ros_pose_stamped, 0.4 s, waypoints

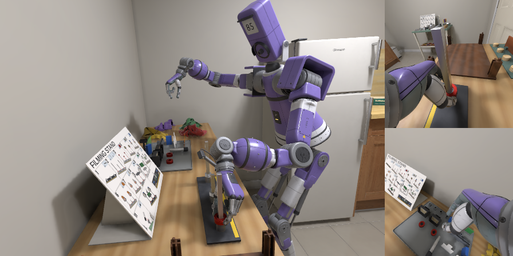R 527 -289 1162, 0 26 -97, 100 0 0, 11, tips 15 28 124, 15 65 125, 6 43 74, -10 41 65. L 536 412 854, 42 14 -90, 30 -95 -1, 19, tips 15 -23 124, 15 -71 125, 6 -43 72, -10 -40 63. Base. Camera 737 929 1283, -24 -94 -25, -96 26 -6
right_pose: {position: {x: 0.5274, y: -0.2887, z: 1.1624}, orientation: {x: -0.702, y: -0.701, z: -0.093, w: 0.090}}
right_gripper: {position: 0.0113}
right_thumb: {thumb_x: 0.0150, thumb_y: 0.0279, thumb_z: 0.1240}
right_index: {index_x: 0.0154, index_y: 0.0651, index_z: 0.1254}
right_middle: {middle_x: 0.0062, middle_y: 0.0434, middle_z: 0.0740}
right_ring: {ring_x: -0.0099, ring_y: 0.0405, ring_z: 0.0655}
left_pose: {position: {x: 0.5364, y: 0.4120, z: 0.8536}, orientation: {x: -0.963, y: -0.149, z: -0.222, w: 0.038}}
left_gripper: {position: 0.0190}
left_thumb: {thumb_x: 0.0153, thumb_y: -0.0230, thumb_z: 0.1237}
left_index: {index_x: 0.0151, index_y: -0.0709, index_z: 0.1249}
left_middle: {middle_x: 0.0065, middle_y: -0.0431, middle_z: 0.0720}
left_ring: {ring_x: -0.0098, ring_y: -0.0401, ring_z: 0.0634}
base: {forward: 0.0000, left: 0.0000, turn_left: 0.000}

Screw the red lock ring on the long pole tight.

right_pose: {position: {x: 0.5273, y: -0.2891, z: 1.1621}, orientation: {x: -0.702, y: -0.701, z: -0.093, w: 0.090}}
right_gripper: {position: 0.0114}
right_thumb: {thumb_x: 0.0150, thumb_y: 0.0278, thumb_z: 0.1240}
right_index: {index_x: 0.0155, index_y: 0.0648, index_z: 0.1252}
right_middle: {middle_x: 0.0061, middle_y: 0.0435, middle_z: 0.0741}
right_ring: {ring_x: -0.0099, ring_y: 0.0405, ring_z: 0.0656}
left_pose: {position: {x: 0.5358, y: 0.4107, z: 0.8526}, orientation: {x: -0.963, y: -0.149, z: -0.220, w: 0.038}}
left_gripper: {position: 0.0040}
left_thumb: {thumb_x: 0.0163, thumb_y: -0.0394, thumb_z: 0.1207}
left_index: {index_x: 0.0171, index_y: -0.0560, index_z: 0.1219}
left_middle: {middle_x: 0.0065, middle_y: -0.0431, middle_z: 0.0673}
left_ring: {ring_x: -0.0098, ring_y: -0.0401, ring_z: 0.0589}
base: {forward: 0.0000, left: 0.0001, turn_left: 0.000}
